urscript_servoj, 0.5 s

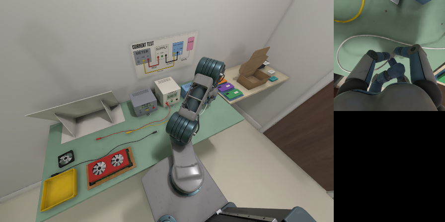R joints 20 41 41 86 2 57 50, 423 -442 54, -4 4 -100, -38 -92 -2, 0, tips 0 -11 158, 31 0 159, 0 8 156, 24 0 99. Torso joints 590. Base. Head -28 51. Camera 7 128 736, 55 -29 -78, -46 -89 0
servoj([0.3514, 0.7086, 0.7149, 1.4927, 0.0364, 0.9864, 0.8737])
rq_move(255)
set_thumb([0.000, -0.011, 0.158])
set_index([0.031, 0.000, 0.159])
set_middle([0.000, 0.008, 0.156])
set_ring([0.024, 0.000, 0.099])
set_torso([0.590])
set_base([0.000, 0.000, 0.0000])
set_head([-0.4823, 0.8967])

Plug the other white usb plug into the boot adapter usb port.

servoj([0.3957, 0.8433, 0.6657, 1.6113, -0.3808, 0.8073, 0.8527])
rq_move(254)
set_thumb([0.000, 0.000, 0.153])
set_index([0.017, 0.000, 0.154])
set_middle([0.000, -0.005, 0.148])
set_base([0.000, 0.000, -0.0001])
set_head([-0.4800, 0.8967])
